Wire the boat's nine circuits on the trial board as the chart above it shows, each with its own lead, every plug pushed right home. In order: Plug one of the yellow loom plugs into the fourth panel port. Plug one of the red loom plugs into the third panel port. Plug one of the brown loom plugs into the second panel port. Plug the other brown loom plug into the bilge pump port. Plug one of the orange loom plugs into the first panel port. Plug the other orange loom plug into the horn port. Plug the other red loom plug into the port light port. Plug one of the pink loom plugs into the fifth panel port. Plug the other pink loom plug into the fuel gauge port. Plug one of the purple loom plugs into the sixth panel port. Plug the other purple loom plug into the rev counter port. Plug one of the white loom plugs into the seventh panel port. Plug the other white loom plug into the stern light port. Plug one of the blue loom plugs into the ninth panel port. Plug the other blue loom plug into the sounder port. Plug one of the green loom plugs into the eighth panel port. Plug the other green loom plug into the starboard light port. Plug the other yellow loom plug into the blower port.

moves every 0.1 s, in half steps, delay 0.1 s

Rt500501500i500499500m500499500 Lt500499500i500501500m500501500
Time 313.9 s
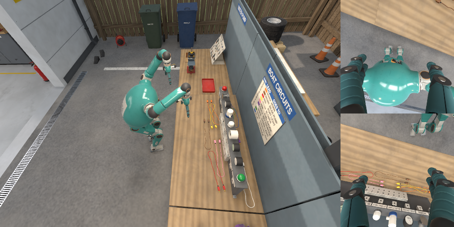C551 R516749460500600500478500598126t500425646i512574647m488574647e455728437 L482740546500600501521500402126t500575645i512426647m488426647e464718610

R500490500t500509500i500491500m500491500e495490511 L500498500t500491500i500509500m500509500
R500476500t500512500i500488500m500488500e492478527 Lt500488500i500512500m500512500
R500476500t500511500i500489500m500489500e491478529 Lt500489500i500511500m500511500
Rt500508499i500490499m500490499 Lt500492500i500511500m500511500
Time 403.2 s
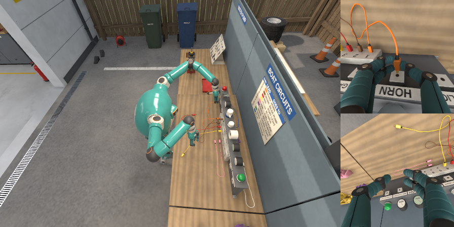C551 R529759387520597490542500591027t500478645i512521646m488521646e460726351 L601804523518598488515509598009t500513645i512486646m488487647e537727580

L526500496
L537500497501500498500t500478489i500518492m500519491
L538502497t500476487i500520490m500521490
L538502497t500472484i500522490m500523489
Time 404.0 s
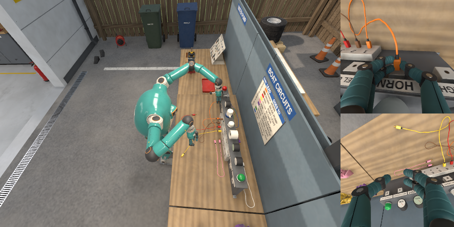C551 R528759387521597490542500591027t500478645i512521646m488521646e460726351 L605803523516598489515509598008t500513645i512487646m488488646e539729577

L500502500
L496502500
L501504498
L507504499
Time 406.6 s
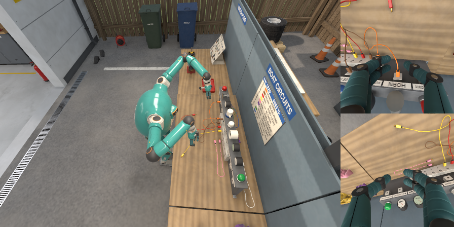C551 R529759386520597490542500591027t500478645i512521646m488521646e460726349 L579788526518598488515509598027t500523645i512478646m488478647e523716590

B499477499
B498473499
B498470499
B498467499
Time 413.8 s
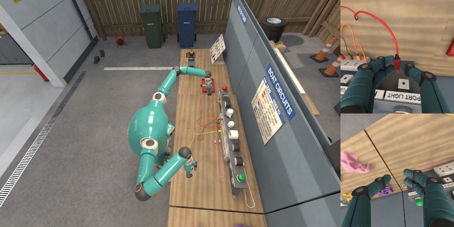C551 R519759334520597490543500590027t500478645i512521646m488521646e450726299 L591801550518598488518509598009t500513646i512486647m488487647e507732556

L548512506t500472483i500522489m500525487
L526506501t500474486i500520491m500523489
L509500500501500498500t500480490i500516493m500519491
hold
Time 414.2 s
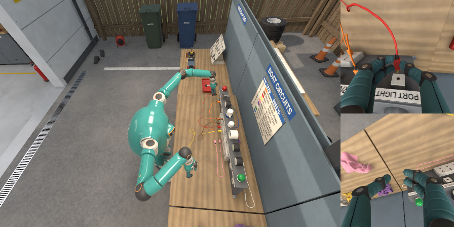C551 R519759334520597490543500590027t500478645i512521646m488521646e450726299 L599803551519597488518509598008t500512645i512486646m488487647e514734552

hold
L508500501500498500500
L515498500501496498500
L521498498
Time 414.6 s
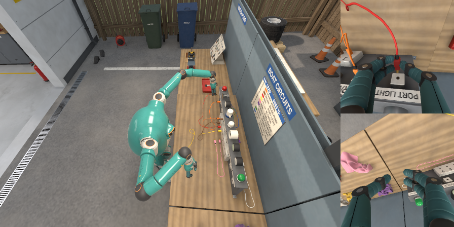C551 R519759334520597490543500590027t500478645i512521646m488521646e450726299 L600803551519597488518509598009t500513645i512486646m488488647e515735551

L522498499
L521500498
L521500498
L525500498
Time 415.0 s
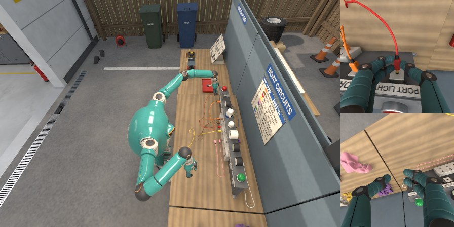C551 R519759334520597490543500590027t500478645i512521646m488521646e450726299 L605803551520597488517508598009t500513645i512486646m488487647e519737547

L532500497t500478489i500517493m500520491
L537502497t500476487i500519491m500523489
L537500497t500473485i500521490m500525488
L529502498t500471483i500522489
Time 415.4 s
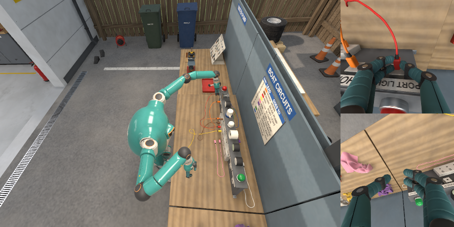C551 R519759334521597490543500590027t500478645i512521646m488521646e450726299 L608803551518598488517509598009t500512645i512486646m488487647e526741541

hold
L516502498
L503502499
L496502498
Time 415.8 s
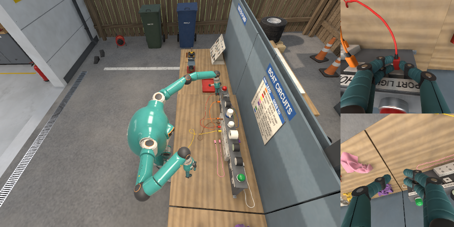C551 R519759334521597490543500590027t500478645i512521646m488521646e450726299 L608803551519597488518509598008t500511645i512485646m488487647e524740543

L495500498
L499500497
L505500498
hold
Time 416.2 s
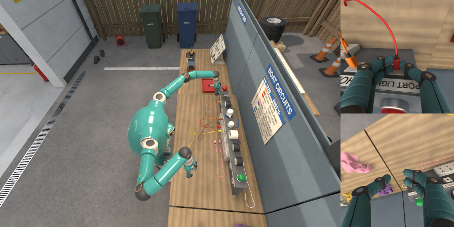C551 R519759334520597490543500590027t500478645i512521646m488521646e450726299 L608803550520597488517508598008t500512645i512485646m488487647e522739544

L505500498
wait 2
L503500499t500485493i500512496m500513495
L500500500t500499500i500501500m500501500
Lt500501500i500499500m500499500
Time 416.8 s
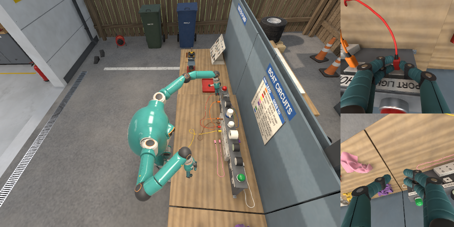C551 R519759334520597490543500590027t500478645i512521646m488521646e450726299 L608803550520597488517508598009t500512645i512485647m488487647e522739544

L495494502t500502500i500497500m500497500
L470476504499496502500t500503499i500497499m500497499e466468527
L442456503499490502500t500508499i500492499m500492499e437446549
L431456474497480501500t500508500i500495500m500493500e424444552
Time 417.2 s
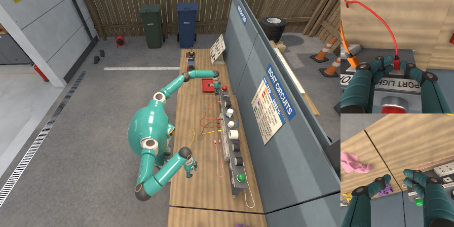C551 R520759334520597490543500590027t500478645i512521646m488521646e450726299 L604799551520597489515509599016t500516645i512482646m488483647e515733550

L435464438497470501500i500497500m500495500
L449478403497462501500m500499500
L464494379497456501500
L471500363497452503500e511470481
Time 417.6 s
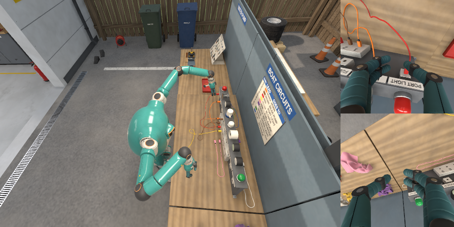C551 R519759334520597490543500590027t500478645i512521646m488521646e450726299 L591793536523597493491510599028t500523645i512478646m488478647e505725555

L475502360497452503500e527466464
L475502360497450501500
L475502360497450501500
L475502360495450502500e552470427
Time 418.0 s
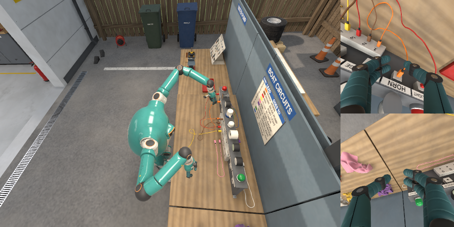C551 R519759334520597490543500590027t500478645i512521646m488521646e450726299 L586793506524597500456511589028t500523645i512478646m488478647e513718546

L475502364495450502500e553470416
L474502362497450501500e552470403
L474506362497450501500e552480394
L477516365496448500500e549490386
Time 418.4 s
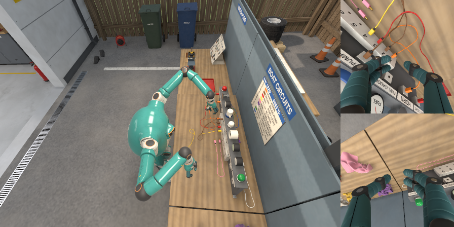C551 R519759334520597490543500590027t500478645i512521646m488521646e450726299 L581794476523597507427512568028t500523645i512478646m488478647e524712525

L477536369496446500500e543498379
L479562384497448501500e542518376
L483582396498448499500
L486602408498450499500
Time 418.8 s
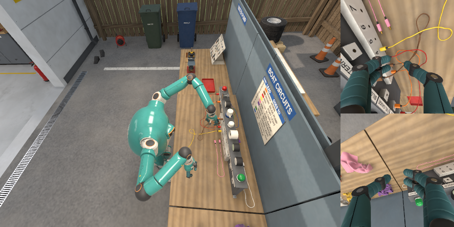C551 R519759334520597490543500590027t500478645i512521646m488521646e450726299 L576803449519597513407513535028t500523645i512478646m488478647e534716499

L491608417497452497500
L506600433497458497500e518574410
L526586450498468499500e511576426
L538568469498480499500
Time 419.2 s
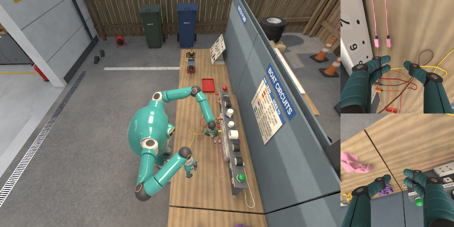C551 R519759334520597490543500590027t500478645i512521646m488521646e450726299 L576825433515597518401515502028t500523645i512478646m488478647e539732479

L539548487499490497500
L529524498
L513508501
hold
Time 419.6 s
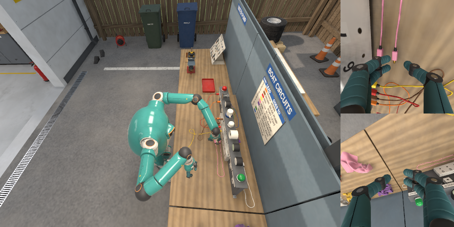C551 R519759334520597490543500590027t500478645i512521646m488521646e450726299 L583834430514597519401516495028t500523645i512478646m488478647e539740475

L500500500500500500500
hold
Lt500499500m500501500
L504510500500502500500t500497499i500501500m500502499
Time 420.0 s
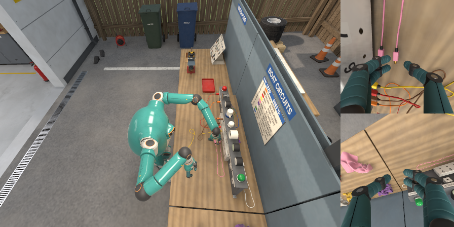C551 R519759334520597490543500590027t500478645i512521646m488521646e450726299 L583834430514597519401516495028t500523645i512478646m488478647e539741474

L513528501500506500500t500489496i500507498m500508497
L514538502499506502500t500497499i500502499m500503499
L510536502498504499500t500491497i500507498m500508498
L504528500498502499500t500504502i500497501m500497501
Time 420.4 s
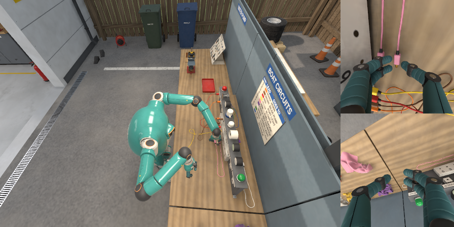C551 R519759334520597490543500590027t500478645i512521646m488521646e450726299 L585840430514597518401515498017t500516643i512482645m488483645e540747474

L500524500t500498500i500502500m500502500
L500516500t500506503i500498502m500496502
L500508500t500505502i500499501
Lt500506502
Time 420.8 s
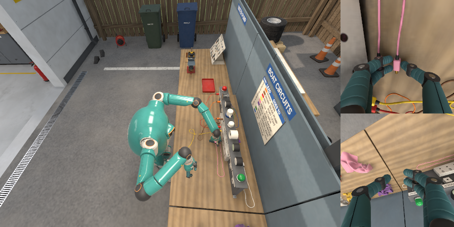C551 R519759334520597490543500590027t500478645i512521646m488521646e450726299 L586843430515597517401515499016t500516644i512482646m488483646e540749474

Lt500507502
Lt500506502m500501500
L498506499t500500502i500504500m500505500
L499504497
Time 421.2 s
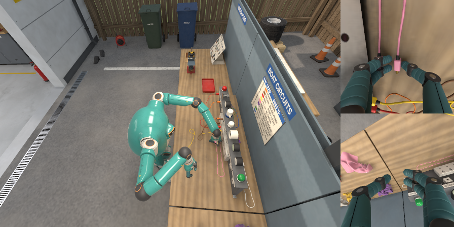C551 R519759334520597490543500590027t500478645i512521646m488521646e450726299 L586843430515597517401515499017t500516644i512481646m488482647e540749474

Lt500499502i500504500m500505500
L500506496t500498501i500504500m500505500
L499508497t500502501i500505500m500501500
Lt500501500i500501500m500502499
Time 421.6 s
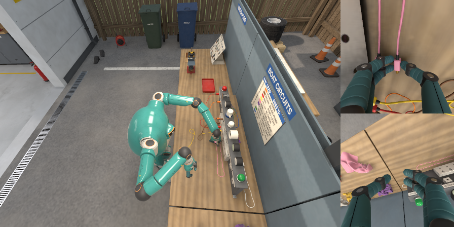C551 R519759334520597490543500590027t500478645i512521646m488521646e450726299 L586843430515597517401515499012t500515645i512485647m488486647e540749473

Lt500490496i500509497m500510496
Lt500479490i500516492m500519492
L501494498t500473485i500521489m500523489
L501474498t500475486e498474499
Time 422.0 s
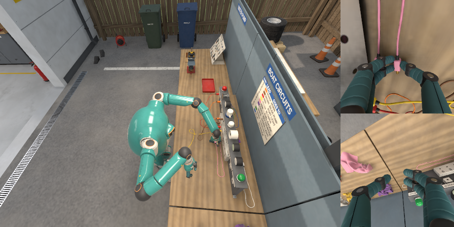C551 R519759334520597490543500590027t500478645i512521646m488521646e450726299 L585843429514597517401515499009t500513644i512487646m488488646e540749473

L493446501t500477488i500518492m500519491
L481422503t500483492i500514494m500515493
L465408504
L454398506e486408531
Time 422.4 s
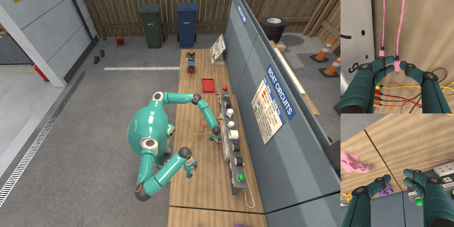C551 R519759334520597490543500590027t500478645i512521646m488521646e450726299 L582828430515597517401516499009t500513644i512487646m488487646e539735477

L449390510498504499500t500481491i500515493m500517493e479402541
L455386517495510498500t500478489i500518492m500519491e475408557
L465380528489518495500t500476487i500520491m500521490e468410578
L477380538485526494500t500475486i500521490e462420595
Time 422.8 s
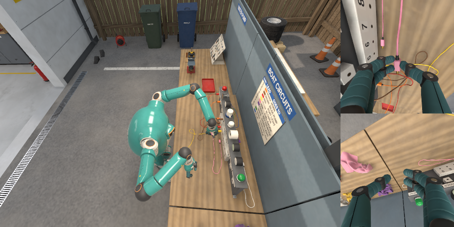C551 R519759334521597490543500590027t500478645i512521646m488521646e450726299 L572803434519597511402519506008t500513644i512487646m488488646e533714490

L483380543482530492500
L487378544483532490500
L488378547483532488500
Re500502500 L488376547482532487500e442472606
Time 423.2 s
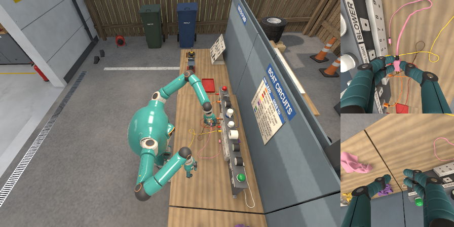C551 R519759334520597490543500590027t500478645i512521646m488521646e450725299 L569777443528596493407529525008t500513644i512487646m488488646e523703514

L489376545483530484500e440480596
L489376543486526478500e440488585
L490374542487524475500e441492574
L491376540490520469500t500481491i500516493m500517492e440494565
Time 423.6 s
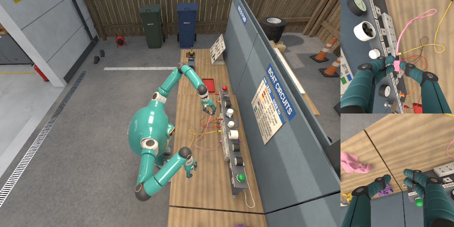C551 R519759334521597490543500590027t500478645i512521646m488521646e450726299 L567749452539589476420546539008t500513644i512487646m488488646e509700533

L491378540492516464500t500483493i500515494m500515494e444498558
L492378538494514460500e446502553
L493376536494510454500t500482492e451506546
L495380535496506450500e464516541
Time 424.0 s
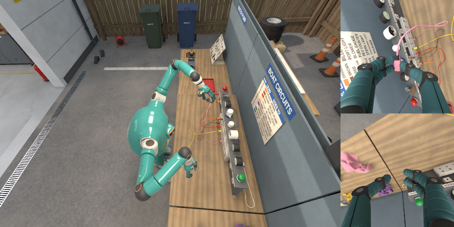C551 R519759334520597490543500590027t500478645i512521646m488521646e450726299 L566722460561572466442569544009t500513645i512487646m488487646e497700545

L495378535495504447500e470520537
L496380533497502444500e475520532
L496380533496500441500
L497382531496500441500t500481491i500516493m500516493
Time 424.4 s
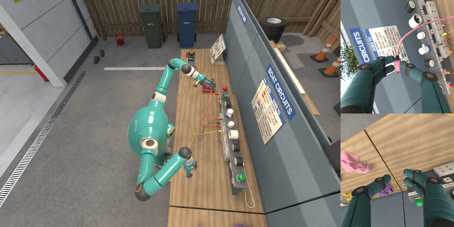C551 R519759334520597490543500590027t500478645i512521646m488521646e450726299 L565695467584541463476587543009t500513645i512487646m488487646e491704552

L497380531496500441500t500482491i500515493m500515493
L497380531496498441500
L497386531495498443500t500481490m500516493
L499398528497500448500t500478489i500517492m500518492
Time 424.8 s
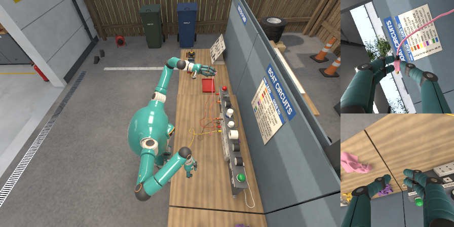C551 R519759334520597490543500590027t500478645i512521646m488521646e450726299 L564668474593501463515590540009t500513644i512487646m488488646e488708556

L500414524497500457500t500476487i500520491m500520491
L501432518498500466500t500478489i500518492m500518492
L500458511497500477500t500482492i500514494m500515494
L500482504
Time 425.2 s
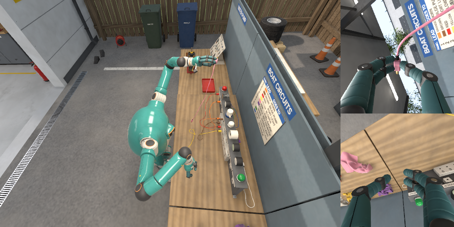C551 R519759334520597490543500590027t500478645i512521646m488521646e450726299 L564652477590477463538584539009t500513644i512487646m488488646e488709557

hold
Lt500482491
hold
hold
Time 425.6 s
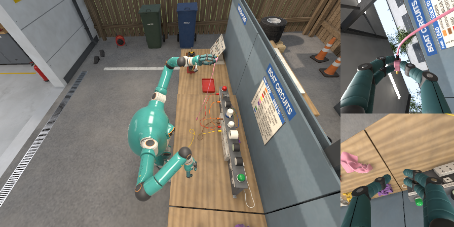C551 R519759334520597490543500590027t500478645i512521646m488521646e450726299 L564652478590476463539584539009t500513645i512487646m488487646e488709557

hold
hold
L491504520501500503500
L480506539
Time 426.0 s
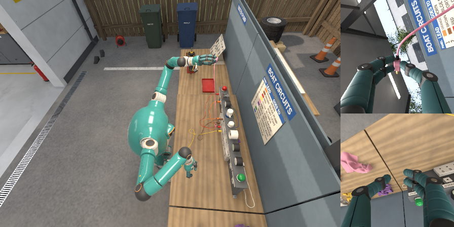C551 R519759334520597490543500590027t500478645i512521646m488521646e450726299 L564652479590477463538584539009t500513645i512487646m488487646e487710558

L474504550501498503500
L474504548502498505500
L475506546502498505500
L475506546502498505500
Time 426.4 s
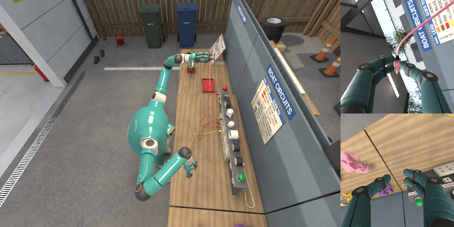C551 R519759334520597490543500590027t500478645i512521646m488521646e450726299 L558654489591480464535585540009t500513645i512487646m488487646e481715562

L475504546502500505500
L475504546
L475504546501500503500
L475504546503500503500
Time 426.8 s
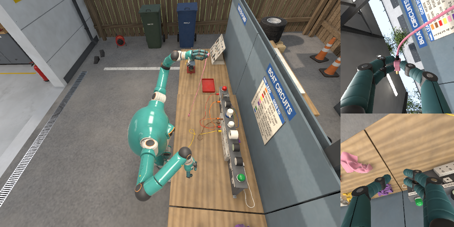C551 R519759334520597490543500590027t500478645i512521646m488521646e450726299 L552655499591482464533585541009t500513645i512487646m488487646e475720566

L475504546
L476504549501500503500
L475508550503500503500
L474518550506500507500
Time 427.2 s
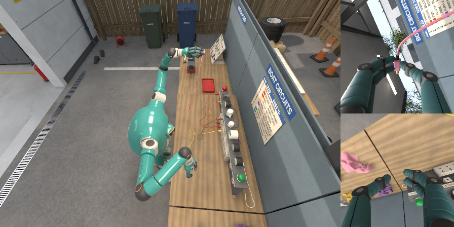C551 R519759334520597490543500590027t500478645i512521646m488521646e450726299 L547656510592485463531585543009t500513645i512487646m488487646e469726569

L479548532516502518500
L486578511526502531500
L502600481533502539500t500480490i500515494m500516493
L512612457538502543500t500478488i500517492m500518491
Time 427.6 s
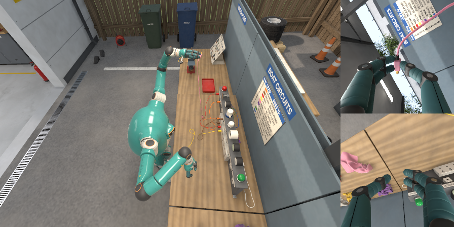C551 R519759334520597490543500590027t500478645i512521646m488521646e450726299 L544672513592510462515581557009t500513645i512487646m488487646e467729570

L520614445538502543500t500475486i500519491m500520490
L520614445538500543500t500474485i500521490m500521490
L520614445539500546500
L521616444540502544500
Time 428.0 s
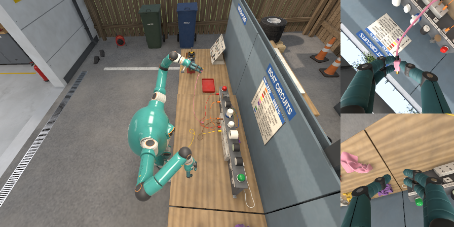C551 R519759334520597490543500590027t500478645i512521646m488521646e450726299 L548698501582549470491563577008t500513644i512487646m488488646e474722567

L522616442537504540500
L522614440531504538500t500477487i500519491m500519491e557462464
L523612438528508535500t500480490i500517493m500517493e559464461
L525610434526510531500t500483492i500514494m500515494e565470457
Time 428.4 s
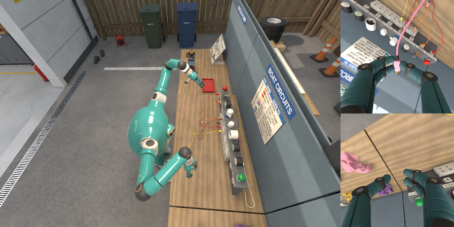C551 R519759334520597490543500590027t500478645i512521646m488521646e450726299 L553724489563576483480537591008t500513644i512487646m488488646e487714560

L527608433521512527500t500481490i500515493m500516493e569480454
L529608430518516523500t500482492i500514494m500515494e570486450
L530606428513520519500t500480490i500517493m500517493
L531600426511520516500t500481490i500516493m500516493
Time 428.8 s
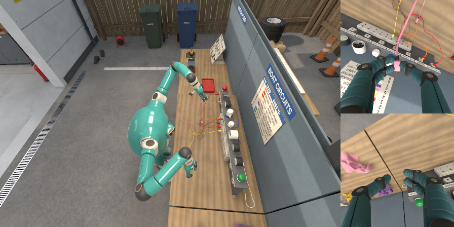C551 R519759334520597490543500590027t500478645i512521646m488521646e450726299 L559747474546588488486521597009t500513644i512487646m488487646e503711549

L531602424509520515500t500478488i500518492m500518492
L532602422507522514500t500476487i500520491m500520491
L533602425505522513500t500475486i500521490m500521490e568522436
L535602426506522511500
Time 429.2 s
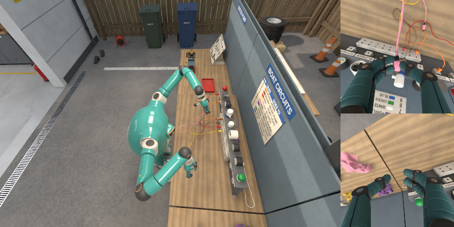C551 R519759334520597490543500590027t500478645i512521646m488521646e450726299 L565770457534593487499514599008t500513644i512487646m488488646e519715536

L534600434504520511500
L533600445504518511500
L537600462503514508500
L538598473502510505500e534546458
